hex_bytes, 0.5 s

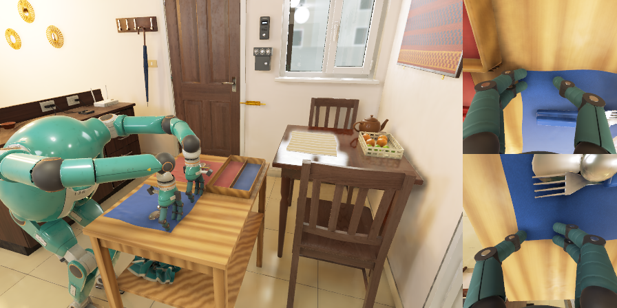R -222 579 744, 0 100 0, 31 -1 95, 42, tips 0 -30 145, 12 29 146, -12 28 146. L -160 579 918, 1 100 -1, -31 -1 -95, 41, tips 0 30 145, 12 -29 147, -12 -28 147. Base. Camera 1356, 0 39 92, 100 1 0

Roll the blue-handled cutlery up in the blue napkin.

8018037FC800800800B598008387FE8007C57FE8007D57FF7FD80E81D800800800B5B8007B88008008497FE8008317F6800800800
